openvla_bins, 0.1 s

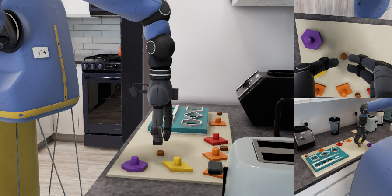R 36 123 1040, 0 98 19, 17 -19 97, 22, tips 0 -23 159, 15 21 160, -15 21 160. Camera 370, 0 -98 -19

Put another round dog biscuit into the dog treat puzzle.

128 134 130 128 128 128 37 128 128 128 128 128 128 128 128 128
